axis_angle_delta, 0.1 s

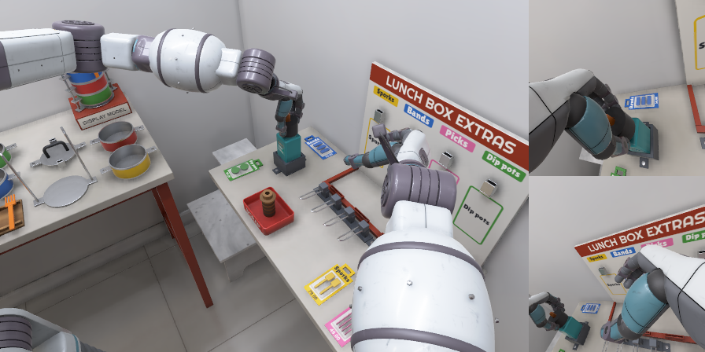R 736 82 1083, -11 81 -57, 99 14 -1, 84, tips 21 6 153, 30 110 155, 6 110 155. L 699 415 948, -1 1 -100, -80 -60 0, 49, tips 22 -23 153, 30 -93 155, 6 -92 154. Base. Camera 348 -366 1576, 23 68 -70, 92 -38 -7

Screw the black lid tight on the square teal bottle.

right position: 0.0 0.0 0.1; rotation: 0.11 -0.99 0.02 0.1; gripper: 8.4; thumb: 0.0 0.0 0.0; index: 0.0 0.0 0.0; middle: 0.0 0.0 0.0
left position: -0.1 0.0 0.0; rotation: -0.04 -0.02 -1.00 24.0; gripper: 3.5; thumb: 0.2 -3.1 -0.8; index: -0.1 2.2 -0.5; middle: 0.0 1.2 -0.3
base: 0.0 0.0 0.0
